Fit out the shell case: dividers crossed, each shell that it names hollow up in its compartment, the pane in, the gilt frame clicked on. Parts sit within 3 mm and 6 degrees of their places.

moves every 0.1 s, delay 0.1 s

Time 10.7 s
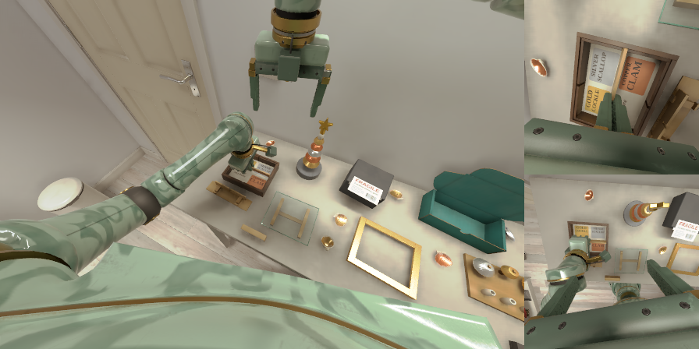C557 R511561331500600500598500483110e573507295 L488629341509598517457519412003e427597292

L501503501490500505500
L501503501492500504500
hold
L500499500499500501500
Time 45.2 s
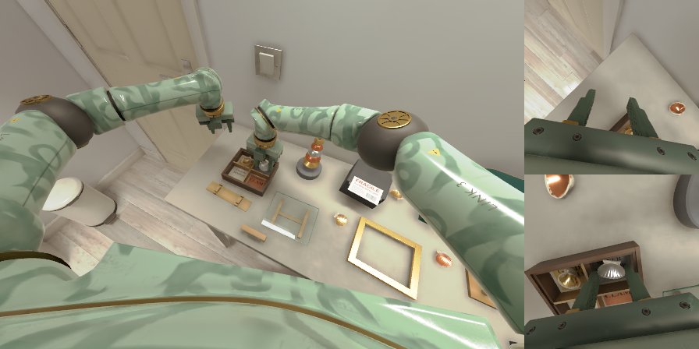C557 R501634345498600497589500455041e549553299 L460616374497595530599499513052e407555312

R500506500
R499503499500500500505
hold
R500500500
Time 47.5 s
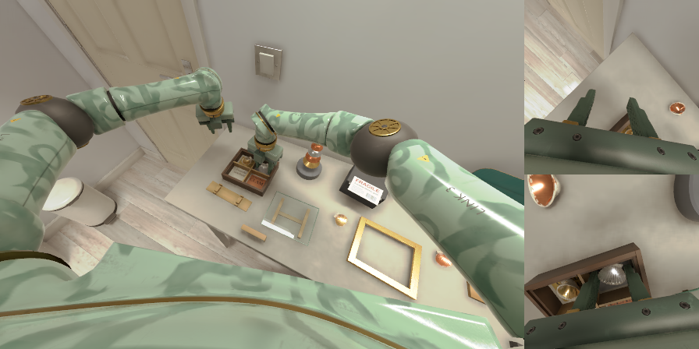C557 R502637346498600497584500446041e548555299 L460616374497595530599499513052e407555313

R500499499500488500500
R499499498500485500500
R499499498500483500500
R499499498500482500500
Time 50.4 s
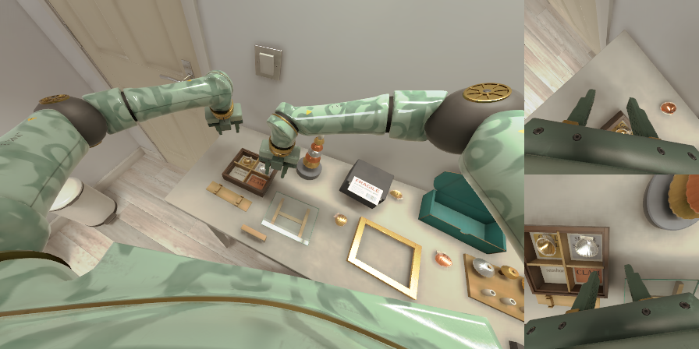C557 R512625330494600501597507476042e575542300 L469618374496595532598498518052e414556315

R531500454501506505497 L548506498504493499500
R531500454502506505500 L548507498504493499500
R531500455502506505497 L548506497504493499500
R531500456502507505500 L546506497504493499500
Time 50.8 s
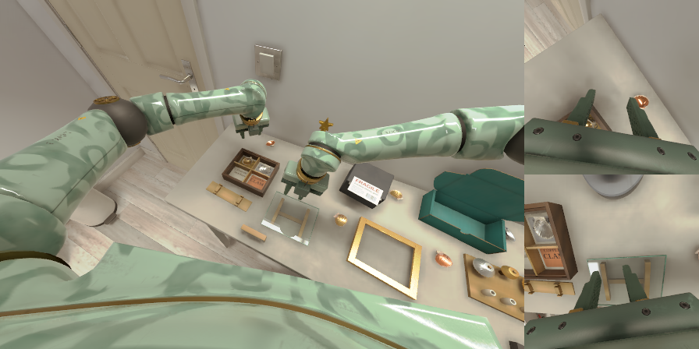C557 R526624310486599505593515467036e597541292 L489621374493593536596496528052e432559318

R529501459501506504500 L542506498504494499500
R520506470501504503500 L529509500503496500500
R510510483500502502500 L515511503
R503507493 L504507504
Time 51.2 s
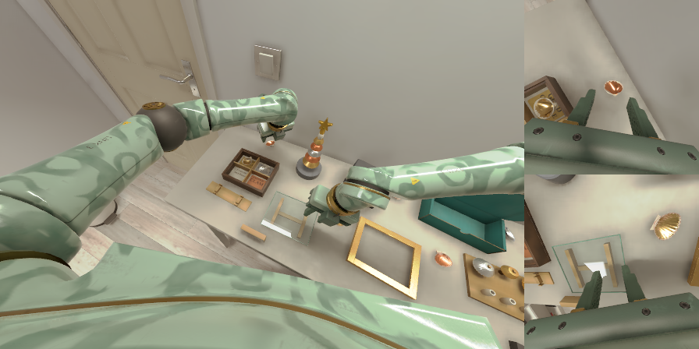C557 R537625294480597510589523460033e613543280 L507624374490591540593494537052e450562318

L500502501500500499500
R500500499
R500500499 L500500499
L500500500
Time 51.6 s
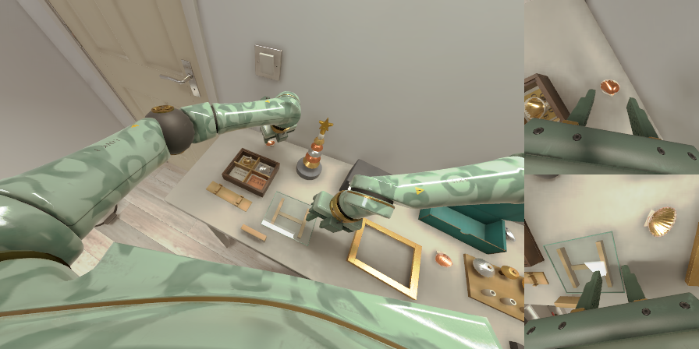C557 R538627292479597509589523460033e615544278 L508626374490591540593494537052e453562317

L499501501
L498508504
L496516506
L496519508
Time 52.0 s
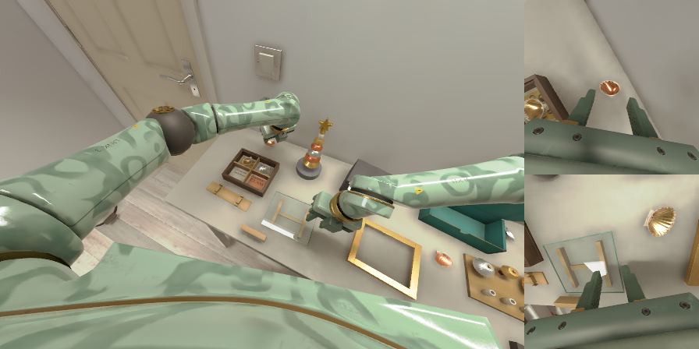C557 R538627292479597509589523460033e614544278 L508628375490591540593494537052e453563316

L496519509
L497517507
L498513506
L499508503
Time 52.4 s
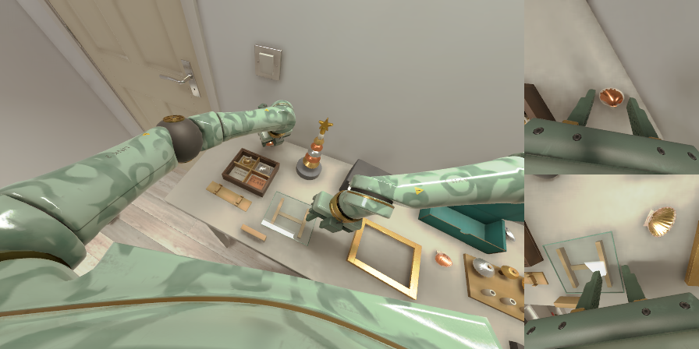C557 R538627292479597509589523460033e614544278 L506636379490591540593494537052e457567314

hold
hold
L500500500500501500497
hold
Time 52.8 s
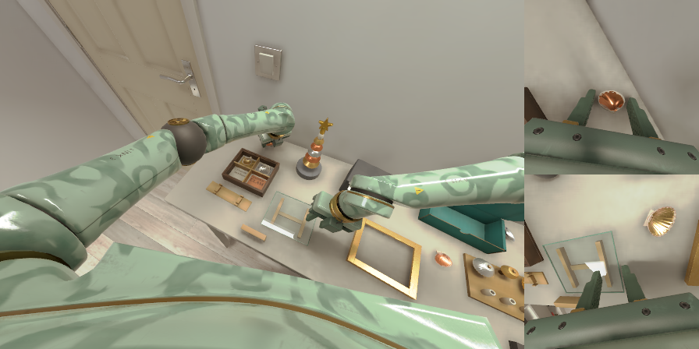C557 R538627292479597509589523460033e614544278 L506638380490591540593494537052e458567314

L500500500500500500497
hold
L500500500500500499497
hold
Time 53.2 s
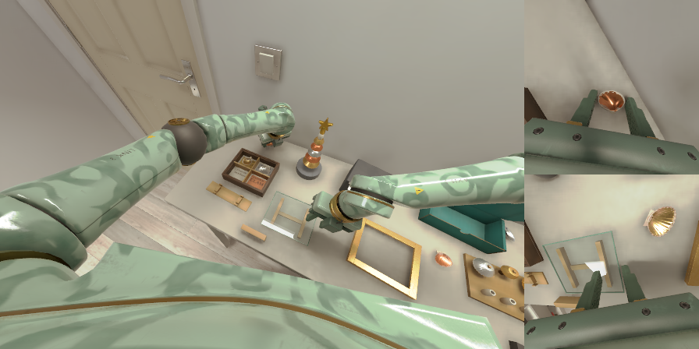C557 R538627292479597509589523460033e614544278 L506638380490591540593494537046e459567314

L500500500500500500497
hold
L500500500501500500497
hold
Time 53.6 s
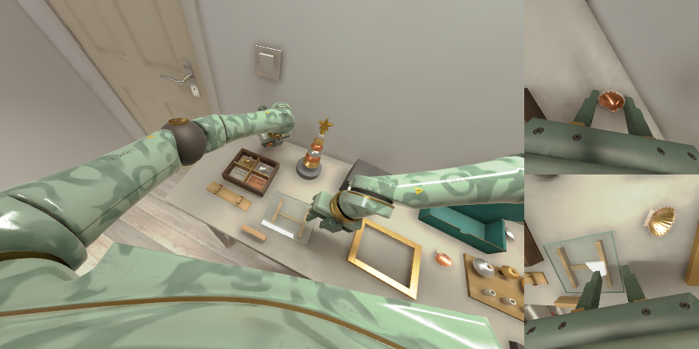C557 R538627292479597509589523460033e614544278 L506638380490591540593494537042e459567314

hold
hold
L498489497
L496477494499501500500
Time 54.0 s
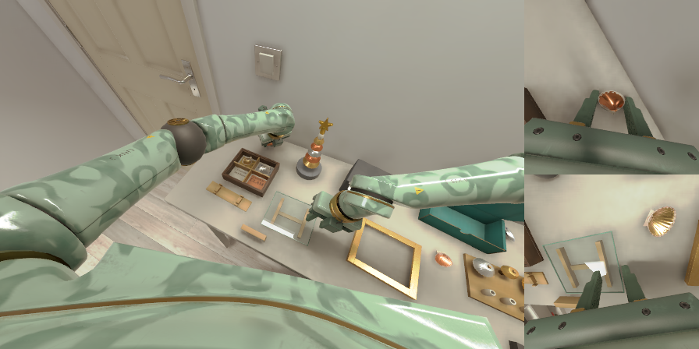C557 R538627292479597509589523460033e614544278 L506638379490591541593494537041e458567314

L494472491498506502500e478486510
L494474487496513504500
L495483487493522507500
L496491488491529510500
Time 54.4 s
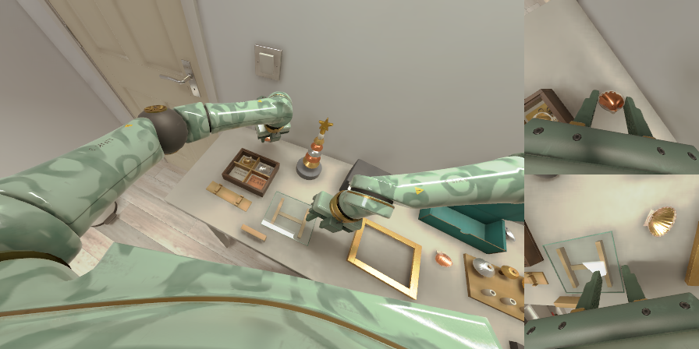C557 R538627292479597509589523460033e614544278 L504627375492592538597498523041e449563317

L497495488490531511500
L497496488490531511500
L496497487491531511500
L496498486491531510500
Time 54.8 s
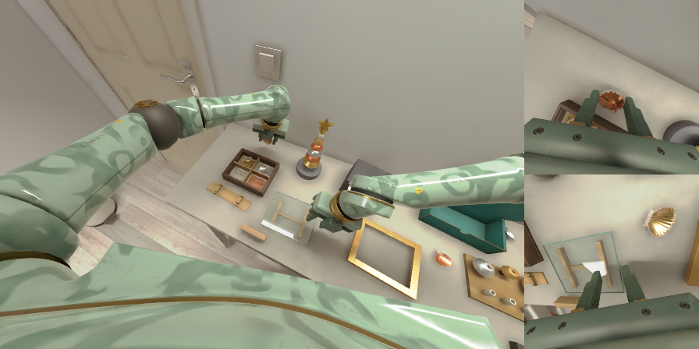C557 R538627292479597509589523460033e614544278 L502625370493596528596514475041e446561318

L496498486490531510500
L496498487490531511500
L497498487491532510500
L497499486491532508500
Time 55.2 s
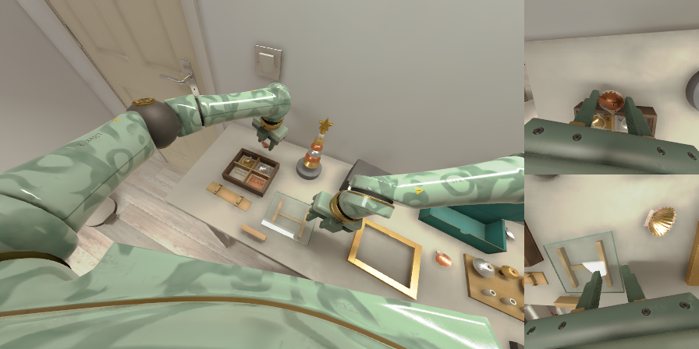C557 R538627292479597509589523460033e614544278 L501624364489598518571520432041e445560318

L496499486490532505500
L496499486489533503500
L497499486489533502500
L497499486490532502500
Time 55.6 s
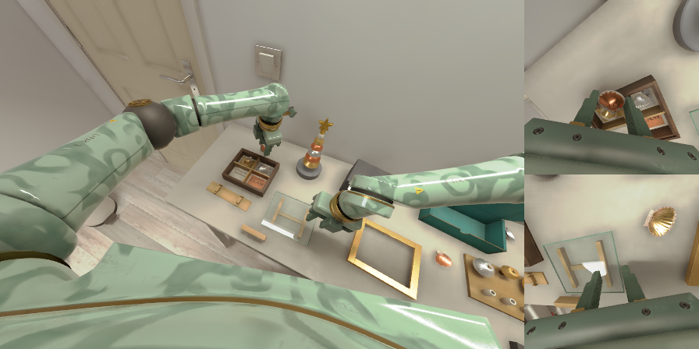C557 R538627292479597509589523460033e614544278 L500624358490599508528511405041e443560318

L497499487490532502500
L497499487490532502500
L496499486489533502500
L496500486489533502500
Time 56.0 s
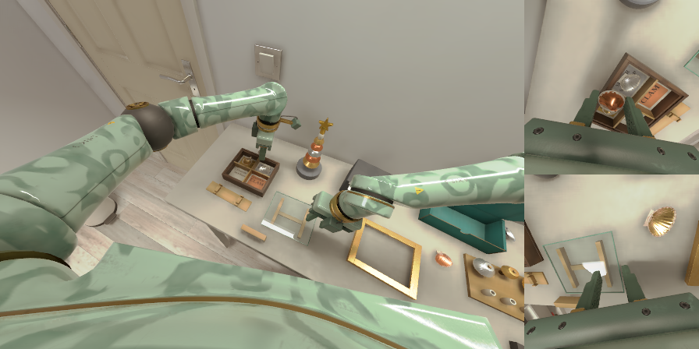C557 R538627292479597509589523460033e614544278 L498624352490599498479496402041e442562318

L496500486490533502500
L496499486490533501500
L497499487489532498500
L498500487489531495500
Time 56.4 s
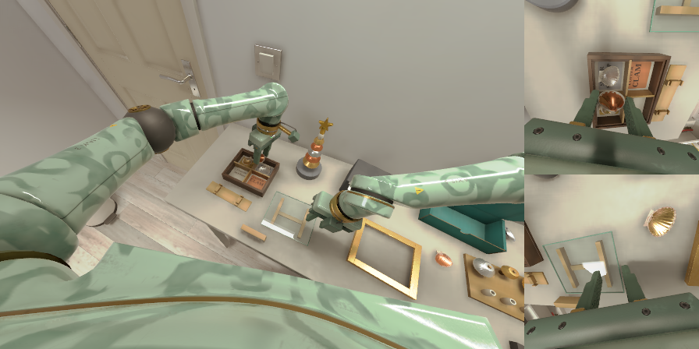C557 R538627292479597509589523460033e614544278 L497624346485598489435482426041e442563318

L497500486489531493500
L497500486488532493500
L497500487488531493500
L497500486489531493500
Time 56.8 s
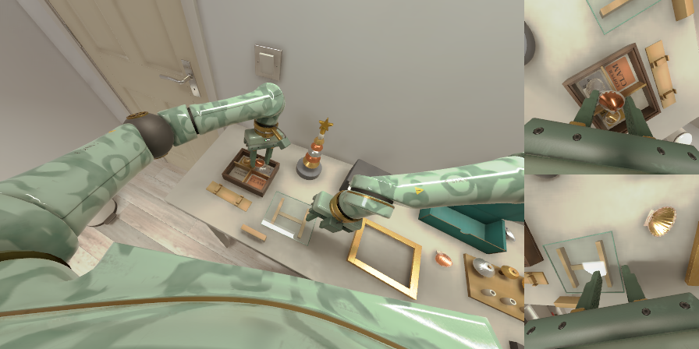C557 R538627292479597509589523460033e615544278 L496624341488597478407481469041e441566317

L496500486489531493500
L496500486488531493500
L496500488489530493500
L496501488490529494500
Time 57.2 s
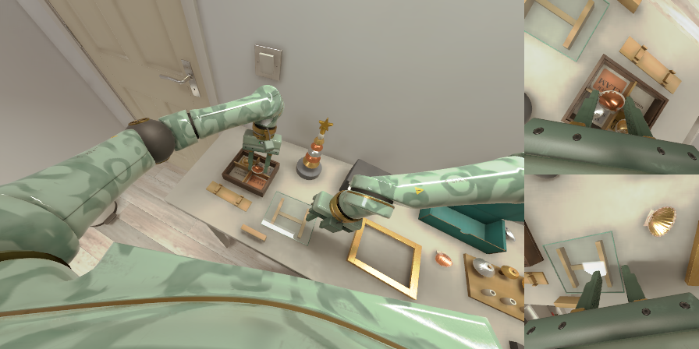C557 R538627292479597509589523460033e615544278 L494624335486594468402492517041e440569315

L496505489493520496500
L497509491496511498500
L498506495498504499500
hold
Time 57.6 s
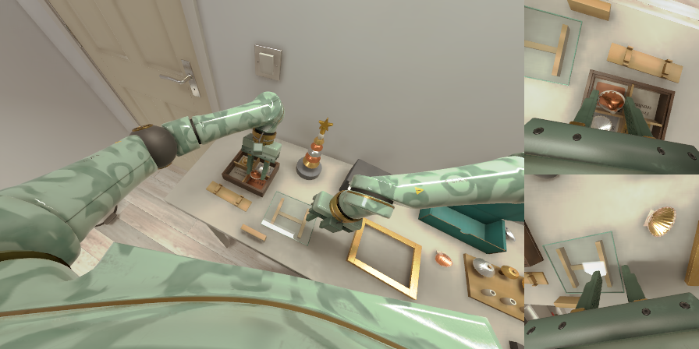C557 R538627292479597509589523460033e614544278 L493626331483592464410500543041e441572314

L500500499500500500500
hold
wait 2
L499505498500501500500
L499511497500502501500
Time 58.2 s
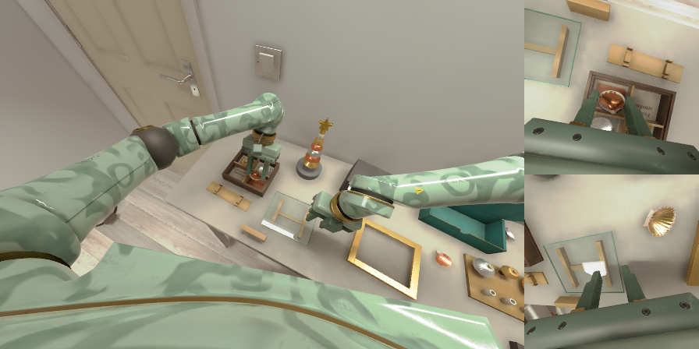C557 R538627292479597509589523460033e614544278 L493627330483591463410500543041e441572314

L500516498
L500517499
L500515499
L500511500
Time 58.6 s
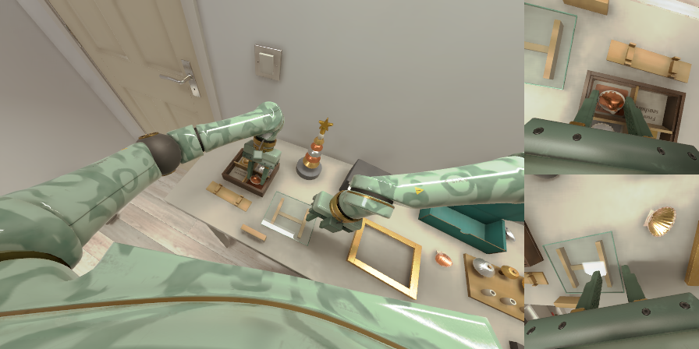C557 R538627292479597509589523460033e614544278 L492633330481591463410499544041e442576312

L500506500
L500501500500500500504
hold
hold
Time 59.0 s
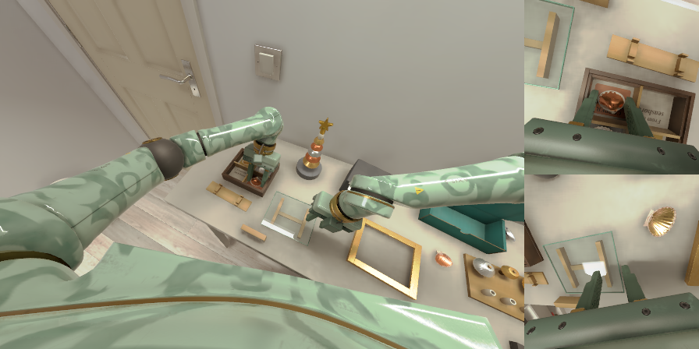C557 R538627292479597509589523460033e614544278 L492636330481591463410499544045e443578311

L500500499
hold
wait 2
L500491500
L500482499
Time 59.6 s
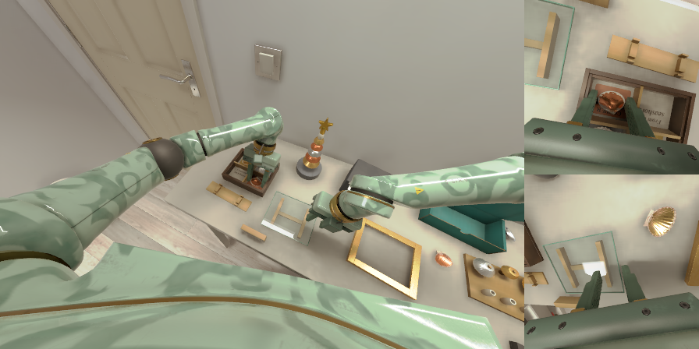C557 R538627292479597509589523460033e614544278 L492636330481591463410499544045e443578311

L501474497501500499500
L504472492502500497497
L510480483505499492500
L516492474509498487497
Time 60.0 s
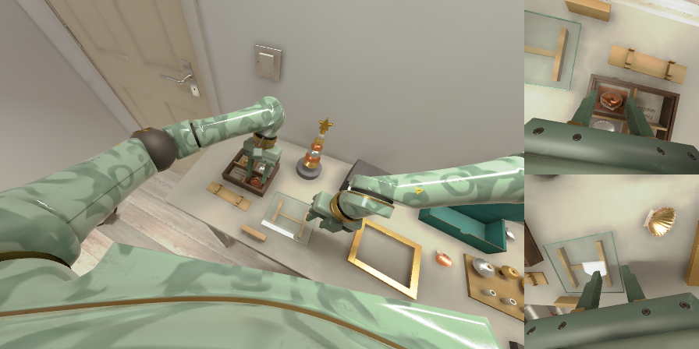C557 R538627292479597509589523460033e614544278 L493626328483592465410501544044e439572313

L520498468511497484497
L521500467511497483497e482530479
L520500468510497484497e486531476
L518501471509497486497
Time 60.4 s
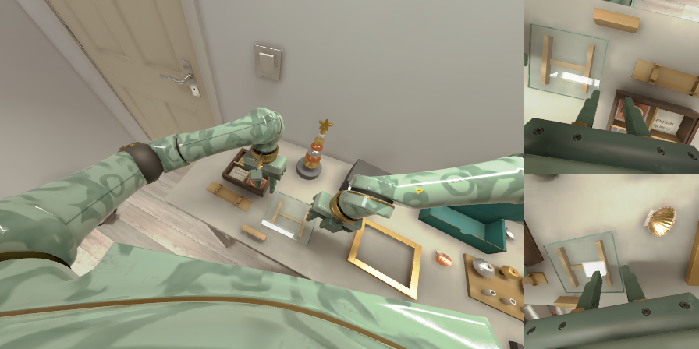C557 R538627292479597509589523460033e615544278 L502624316505598481410513542038e430581308

L513505480506498490497
L508509488503499495497
L504507495501500498500
hold
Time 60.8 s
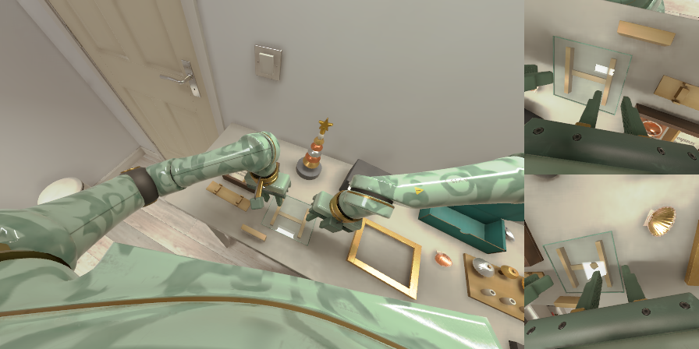C557 R538627292479597509589523460033e615544278 L507627307520597491412522541032e428591300

hold
hold
R498508500500501499500 L497509498499500501500
R497516500500502499500 L495518497498500501500
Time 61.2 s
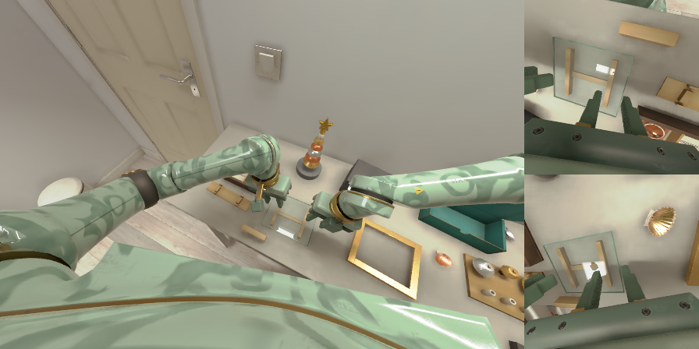C557 R538628292479597509589523459033e614544278 L508628306521597491412523541032e428591299

R496517500 L496519497
R496513500 L499515498499499501500
R496507500 L502507498
R497502501 L503502498500500500500
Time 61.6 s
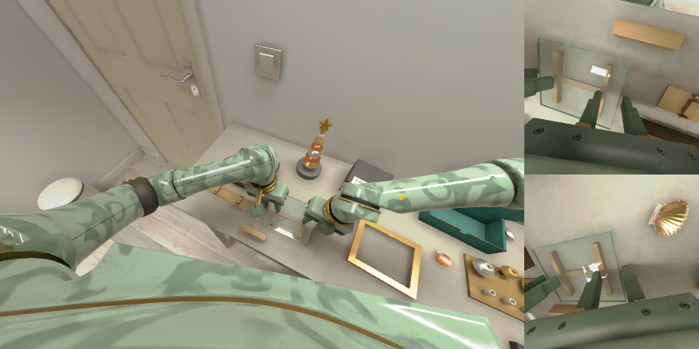C557 R537634292480598509588522458033e612549280 L507635305519597489411522540032e427594296

R497499502 L503500498
R497499501 L502500498
R497499501 L503499498
R496499502501500500497 L504499497
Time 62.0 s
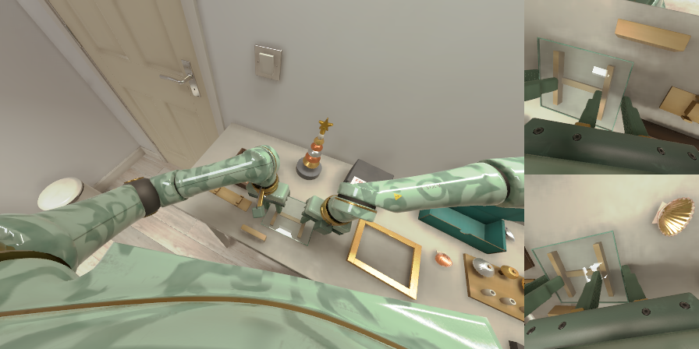C557 R536635293481598509588521458034e611550281 L507635305519598489411522540033e428595296

hold
R496499502
R496499502501500502500
hold
hold
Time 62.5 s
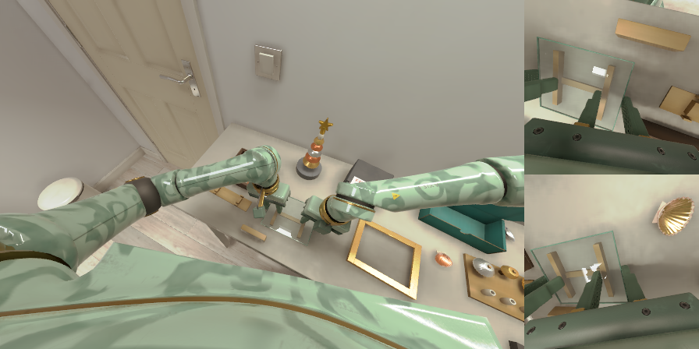C557 R536635293482598509588520457033e610550282 L507635305518598490411521540034e429594296

hold
R496488502 L504489497
R495478503 L503478498
R490475511 L497475505
R483478520 L491478514e491489508
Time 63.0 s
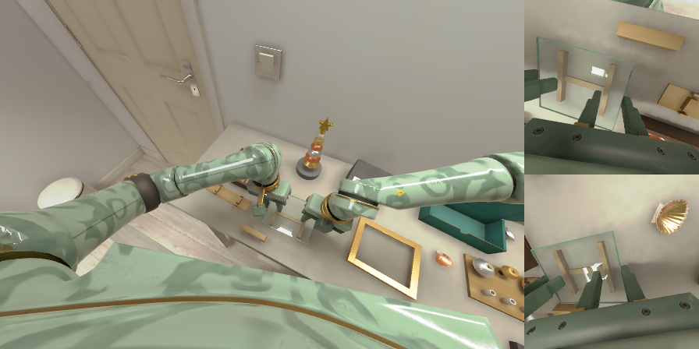C557 R536630293482598509588520457033e610547282 L507631305518598490411521540034e428592298

R476486528 L484486523499501498500e487492504
R472494533501500502500 L480494528e485494501
R470497535501501502500 L479499530
R470498534 L479499530
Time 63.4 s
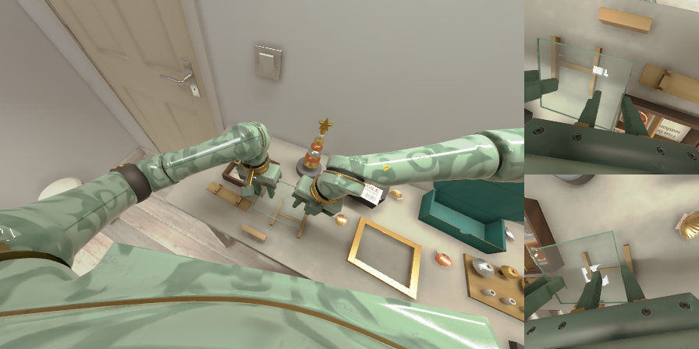C557 R528625303482598509588520457033e603544288 L500625315518598490411521541034e423588301

R470498535 L479499531499501498500
R470498535502500502500 L479499531
R470498536 L479499531499501499500
R470498535 L480498530
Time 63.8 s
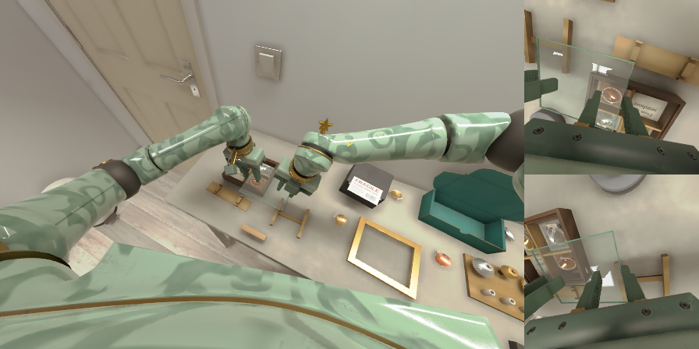C557 R517625318482598509588520456033e591545295 L489626330518598490412521542034e417585301

R470497535502501502500 L480498530499501498500
R471498533 L481500528
R477501527 L486502522e502500501
R483503518 L493503513e504503500
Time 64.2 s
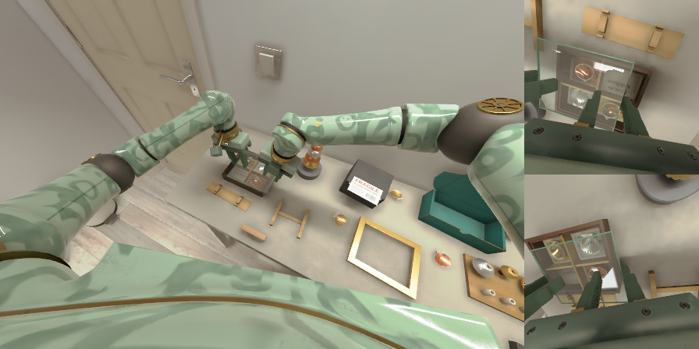C557 R506625332482598509587520455033e577547299 L478626344518598489412521542034e415581303

R490502509 L500502504
R494499504 L503500499
hold
L505499497
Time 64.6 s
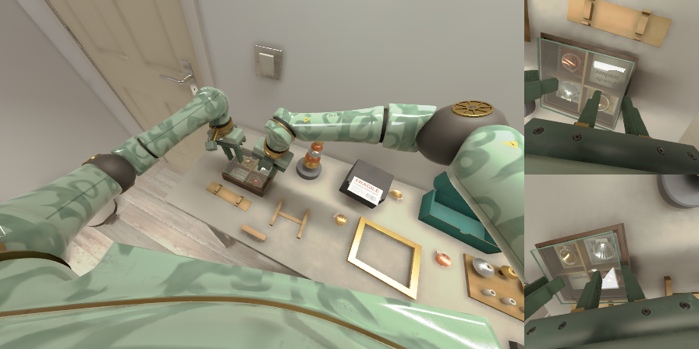C557 R503626336482598509587520455033e572548300 L474627348518598489412521542034e415582303

hold
R497499501503500500500 L506500497501501497500
R497499501505501499500 L507500497503501495500
R497498500506501498500 L507500497504501494500
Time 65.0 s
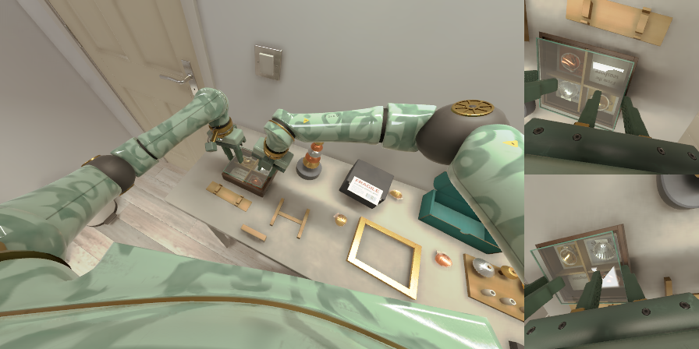C557 R503627336484598511587520455033e572548300 L475627348519598491412521543034e415582302

R498498500506501498500 L507500497504502494500
R498499500505501498500 L507501496503502495500
R498499500504500499500 L506500497502501496500
R497500501503500500500 L505501497
